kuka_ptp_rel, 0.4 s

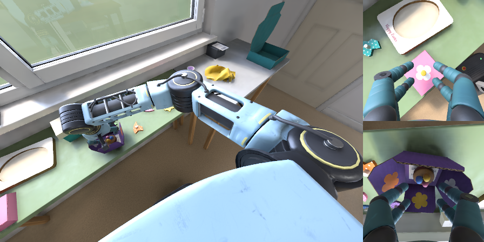R joints 84 -8 -95 72 63 -77 -15, 503 139 61, 39 7 -92, -17 99 0, 57, tips 19 -37 131, 19 37 131, -19 36 131, -19 -36 130. L joints 49 110 -68 99 -59 53 -140, 388 539 90, 37 -21 -90, -49 -87 0, 37, tips 19 26 131, 19 -27 131, -19 -27 131, -19 27 131. Torso joints 602. Base. Camera 116 -31 531, 50 -27 -82, -48 -88 0

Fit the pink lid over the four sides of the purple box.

R: PTP_REL {A1 4.78, A2 14.13, A3 1.68, A4 23.67, A5 2.51, A6 -0.24, A7 -1.90}
R: GRIP(56.6)
L: PTP_REL {A1 0.10, A2 0.26, A3 0.43, A4 0.24, A5 -0.08, A6 0.42, A7 0.32}
L: GRIP(36.6)
SET_torso({t1 -3.1})
